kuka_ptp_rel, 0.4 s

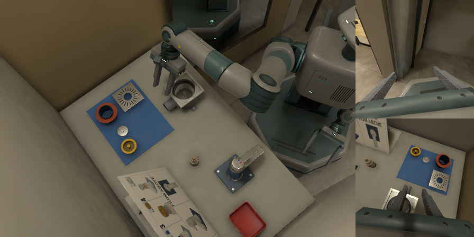R joints 127 -2 77 110 74 91 -95, 404 -607 958, 38 -12 -92, -30 -95 0, 49. L joints -45 24 -38 120 -75 -31 -89, 233 110 350, 84 -22 -50, -11 -97 23, 128. Torso joints 401. Base. Camera 900 -233 2150, -31 -21 -93, -39 92 -7

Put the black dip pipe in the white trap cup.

R: PTP_REL {A1 -3.05, A2 8.39, A3 3.05, A4 -16.50, A5 4.55, A6 -1.39, A7 11.05}
R: GRIP(64.9)
L: PTP_REL {A1 -0.02, A2 -0.01, A3 0.01, A4 0.00, A5 -0.06, A6 0.01, A7 0.04}
